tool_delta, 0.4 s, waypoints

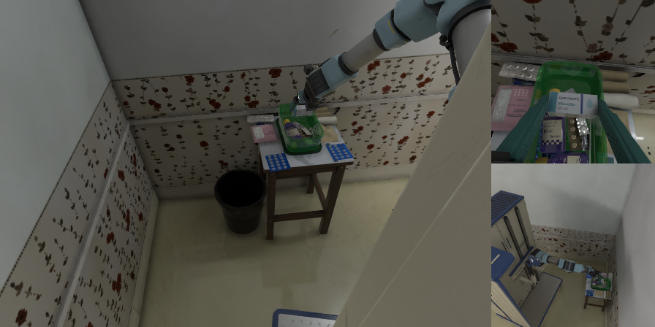R 184 578 891, -6 75 66, 100 0 9, 69. Camera 1185, -3 69 72, 100 4 0

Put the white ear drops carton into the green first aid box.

R547492563500500500499
